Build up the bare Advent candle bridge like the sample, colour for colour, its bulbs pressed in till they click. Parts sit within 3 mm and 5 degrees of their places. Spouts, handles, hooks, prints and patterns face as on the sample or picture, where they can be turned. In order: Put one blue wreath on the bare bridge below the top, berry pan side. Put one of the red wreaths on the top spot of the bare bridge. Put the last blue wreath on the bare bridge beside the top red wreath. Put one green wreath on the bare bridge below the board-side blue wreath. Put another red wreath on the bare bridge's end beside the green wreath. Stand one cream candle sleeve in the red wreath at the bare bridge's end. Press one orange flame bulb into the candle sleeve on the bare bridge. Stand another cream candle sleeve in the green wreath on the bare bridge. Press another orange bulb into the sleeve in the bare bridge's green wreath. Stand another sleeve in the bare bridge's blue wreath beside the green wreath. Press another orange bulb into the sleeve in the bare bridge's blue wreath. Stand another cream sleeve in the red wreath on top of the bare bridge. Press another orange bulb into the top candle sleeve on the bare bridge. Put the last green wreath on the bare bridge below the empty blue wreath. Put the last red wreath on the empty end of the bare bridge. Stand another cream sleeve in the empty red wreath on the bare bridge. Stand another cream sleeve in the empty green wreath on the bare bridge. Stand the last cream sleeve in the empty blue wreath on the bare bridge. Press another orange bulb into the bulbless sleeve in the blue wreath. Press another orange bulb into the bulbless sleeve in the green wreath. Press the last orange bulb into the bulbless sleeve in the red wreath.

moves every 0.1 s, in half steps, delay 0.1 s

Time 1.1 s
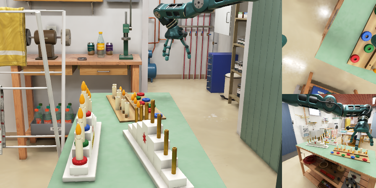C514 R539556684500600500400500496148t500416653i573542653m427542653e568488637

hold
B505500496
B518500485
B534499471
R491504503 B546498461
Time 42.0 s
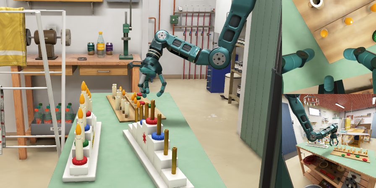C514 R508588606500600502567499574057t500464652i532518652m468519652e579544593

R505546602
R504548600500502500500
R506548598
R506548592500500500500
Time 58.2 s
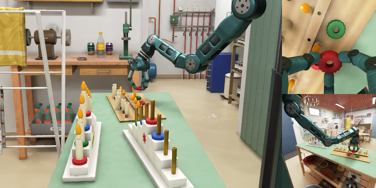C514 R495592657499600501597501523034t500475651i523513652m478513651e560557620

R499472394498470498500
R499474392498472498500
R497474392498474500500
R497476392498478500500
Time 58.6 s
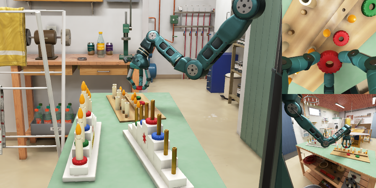C514 R495587637500600501591500541034t500475651i523513652m478513651e560560613

R499476392498480498500t500513495m517492492
R499478392498480498500m517492492
R497480390498480500500m517492492
R497480390498482500500m517492492
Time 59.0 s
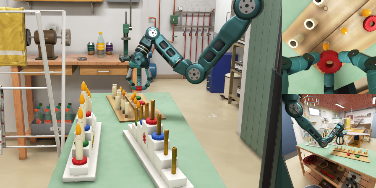C514 R495582614500600500584500555034t500475652i523513652m478513651e559563603

R499480392500484500500m517492492
R499482392500486500500m518492492
R499484390498486500500m518492492
R497486390498488500500m518492492
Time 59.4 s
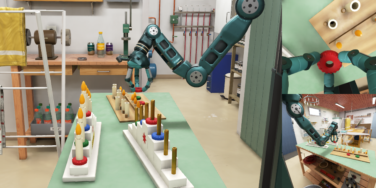C514 R494578590500600501577500564034t500475652i523513652m478513651e557564593

R497488390500490500500m518492492
R499490390500490500500m518492492
R499494390498492500500m518492492
R499500392498494500500m518492492
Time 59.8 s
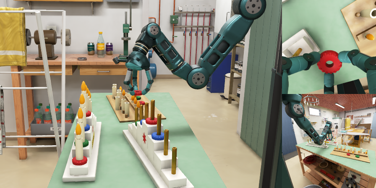C514 R494576567500600501571500570034t500475652i523513652m478513651e555563582

R498506400498494500500m518492492
R498516424m518492492
R499524452m518492492
R501518478500500500500m518492492
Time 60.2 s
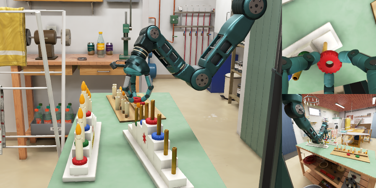C514 R493579547500600500569500572034t500475652i523513652m478513651e555562572

Ri480489490m518492492
Ri480489490m518492492
Ri480489490m518492492
Rm518493492
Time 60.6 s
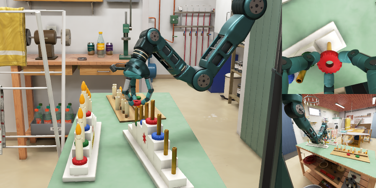C514 R493579546500600500569500572034t500475652i523513652m478513651e556563571

R500506500498500502500i480489490m518493492
R502512500498500504500i480489490m518493492
R502516502i480489490m518493492
R502520502i480489490m518493492
R500528500i480489490m518493492
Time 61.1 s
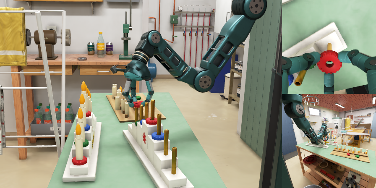C514 R494582546498600499569502572034t500475652i523513652m478513651e558564572

R498534500i480489490m518493492
R500542500i480489490m518493492
R500550500i480489490m518493492
R500552500i480489490m518493492
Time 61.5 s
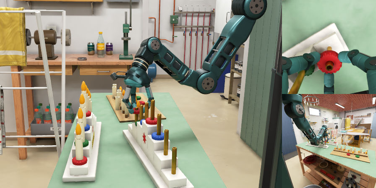C514 R494589546499600499569501572034t500475652i523513652m478513651e561566573

R502552500i480489490m518493492
R500542500i480489490m518493492
R500530500i480489490m518493492
R500514500i480489490m518493492
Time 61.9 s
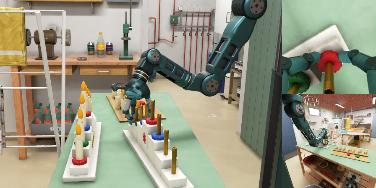C514 R494600546499600499569501572034t500475652i523513652m478513651e566569574

Ri480489490m518493492
Ri480489490m518493492
Ri480489490m518493492
Rt500510496i485492493m514495494
R500502500t500503499i495497498m505498498
R500498502t500499500i501500500m499500500
R498478506t500499500
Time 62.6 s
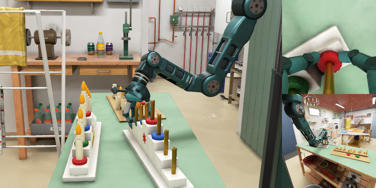C514 R494601546498600499569502572036t500474652i523513652m478513651e566569574

R492454514500504500500t500498500i501501500m499501500
R479438537500510500500t500498500i502501500m498501500
R468434561500516500500t500496500i504502500m497502500
R462444581500520500500t500496500i504502500
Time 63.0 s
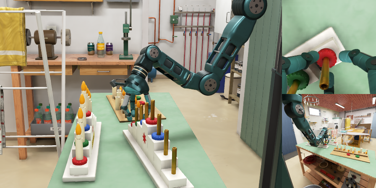C514 R492593550498600499571502570040t500472652i525514652m476514652e562567575

R458458591500524498500t500497500m497502500
R458470595500526498500
R460478597500526500500t500499500m498501500
R462486601502528500500
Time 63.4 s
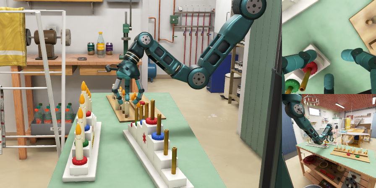C514 R483583568499600499582501557048t500468652i528516652m472516652e553562581

R463490603502528500500
R467494603502528500500
R471498605500528500500m500500501
R473502605500528500500
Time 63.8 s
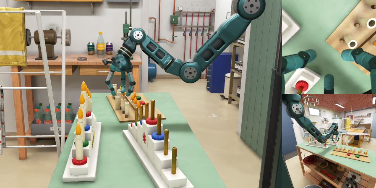C514 R476581590499600500592501539049t500467652i528516652m471517652e548558590

R477506607502528500500
R479508608502528500500
R483512608500530500500
R487516606500530500500
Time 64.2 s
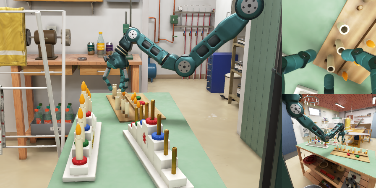C514 R470582613500600500598500519049t500467652i528516652m471517653e545553600

R491520606502530500500
R493524604502528502500
R498530598502526502500
R500534576502522500500
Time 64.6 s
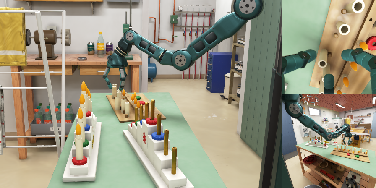C514 R468587638500600499600500495049t500467652i528516652m471517653e543547612

R501534550500514500500
R501520522
R500506506502502500500
R500500498
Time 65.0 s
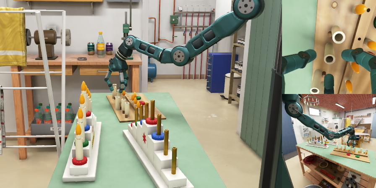C514 R469593647500600499599500487049t500467652i528516652m471517653e543545615

hold
hold
hold
R500514500t500504500i496498500m505497500
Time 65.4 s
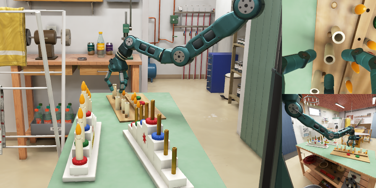C514 R469593647500600500599500486049t500467652i528516652m471517653e543545614

R500528502
R502532502t500504500i496498500m505497499
R502526500t500504500i496498500m505497499
Rt500504500i496498500m504497500
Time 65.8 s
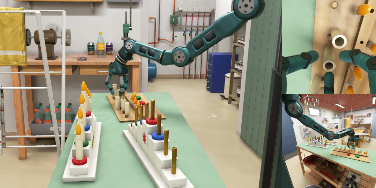C514 R469598648501600500599499486040t500471652i524514652m476514652e544546614

R500504500t500504500i496498500
Rt500504500i496498500m504498500
Rt500504500i496498500m504498500
Rt500504500i496498500m504498500
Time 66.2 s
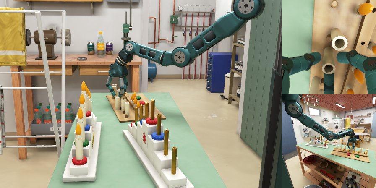C514 R469599648500600500599500486029t500477652i520512652m481511652e544546614

Rt500504500i496498500m504498500
Rt500504500i496498500m504498500
Rt500504500i496498500m504498500
Rt500504500i496498500m504498500
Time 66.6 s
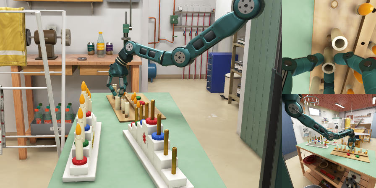C514 R469599648500600500599500486019t500482652i516509652m485509653e544546614

Rt500501500i498499499m503498499
R500494500t500506497i492495495m509495495
R500488500t500511494i486492491m515492491
R498486500t500512494i484491491m516491490
R500486500
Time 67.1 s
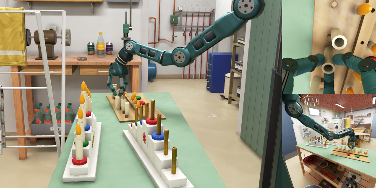C514 R469598648500600500599500486015t500483652i514508652m487508652e544546614

Ri486492492
hold
R500500500
hold
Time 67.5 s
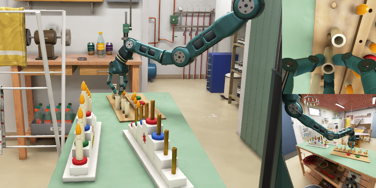C514 R469596648500600500599500486015t500483652i514508651m487507652e544546614

hold
R500490500e500492500
R500472500e500476500
R500456500e500462500
R500450500e500456500
R500452500e500458500
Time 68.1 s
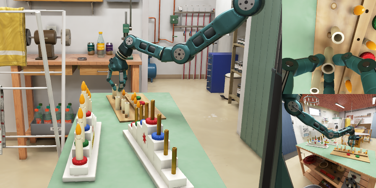C514 R469591648500600500599500486015t500483652i514508651m487507652e544542614

R500458500e500460500
R500468500e502462500
R500482500e504470498
hold
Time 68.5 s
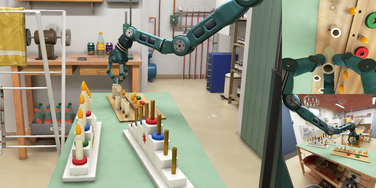C514 R469582648500600500599500486015t500483652i514508651m487507652e544533614

hold
hold
hold
R504482480500496500500
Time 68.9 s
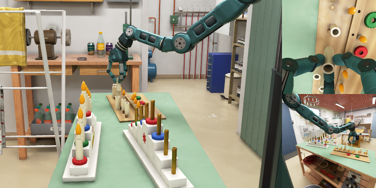C514 R469581648500600500599500486015t500483652i514508651m487507652e544531614

R509466458500490500500
R518462428500482500500
R524462409500476500500
R527466395500474500500
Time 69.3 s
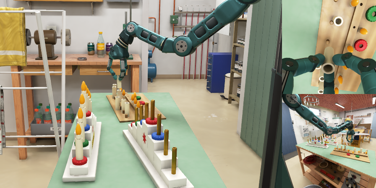C514 R471576640500600500600500493015t500483652i514508651m487507652e546535610

R525470393498474500500
R525476391498474498500
R527478391498472498500
R527480391498472498500
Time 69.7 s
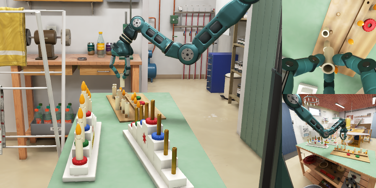C514 R476569617499600500599500512015t500483652i514508651m487507652e549542601

R527480391500472498500t500512494i487491493m514490491
R527482391500472500500
R527484389498474500500
R527486391498474498500i487491492m514490491
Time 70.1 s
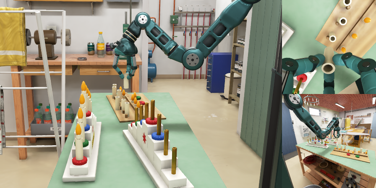C514 R482565594499600501595500533015t500484652i514508652m487507652e552546591

R527488391498472498500i487491492m514490491
R527490391500472500500i487491492m514490491
R527494391500472500500i487491492m514490491
R527498391498472498500i487491492m514490491
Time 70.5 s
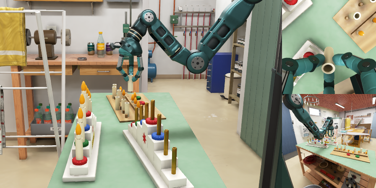C514 R487563570500600501586500551015t500484652i514508652m487507652e553547581

R525504397498474498500i487491493m514490492
R518512420498480500500i487491493m514490492
R511520448498488500500i487491493m514490492
R507514476i487491492m514490491
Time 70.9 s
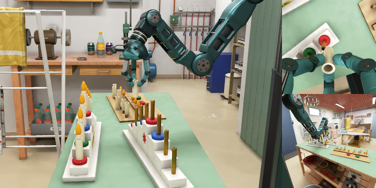C514 R493564548500600500575500566015t500484652i514508652m487508652e556548571

R502504494500498500500i487491492m514490491
Ri487491492m514490491
Ri487491492m514490491
R500500500i487491493m514490491
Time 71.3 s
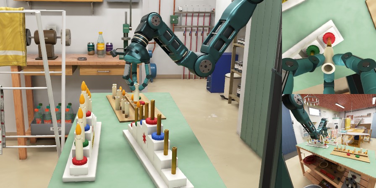C514 R493565546500600500574500568015t500484652i514508652m487507652e556548571

R500510502498500500500i487491493m514490491
R502518504i487491493m514490491
R502524504498500500500i487491492m514490491
R502524502i487491492m514490491
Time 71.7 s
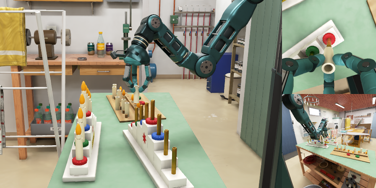C514 R494568547500600499574500568015t500484652i514508652m487507652e558549572

R500524502i487491492m514490491
R500524500i487491492m514490491
R500530500i487491492m514490491
R500540500i487491492m514490491
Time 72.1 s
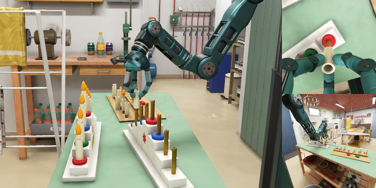C514 R494573547500600499574500568015t500484652i514508652m487507652e560551573

R500550500i487491492m514490491
R500556500i487491492m514490491
R500550500i487491492m514490491
R502538500i487491492m514490491
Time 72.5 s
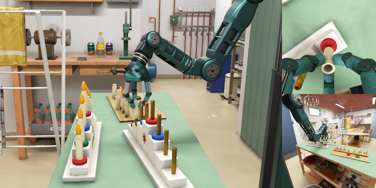C514 R494584547501600499574500568015t500484652i514508652m487507652e564553574

R500520500i488491492m514490491
Ri488491492m514490491
Ri488491493m514490492
Ri488491493m514490491
Rt500509496i491493495m510492494
R500502500t500503498i497497498m504497498
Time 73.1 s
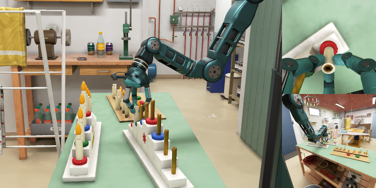C514 R494588547500600499574501568015t500484652i514508652m487507652e566554574

R500498500t500499500i501500500m499500500
R500476502t500499500
R500450504t500498500i501501500m499501500
R500434512t500498500i502501500m498501500
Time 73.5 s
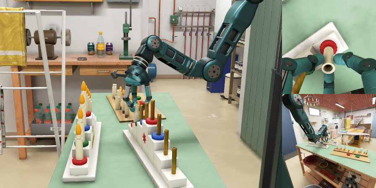C514 R494583547500600499574501568019t500481652i515509652m485509653e565553574

R499430526500502500500t500494500i505503500m494504500
R497446550t500492500i507504500m492505500
R496468574500504500500t500492500i506504500
R496494592t500497500
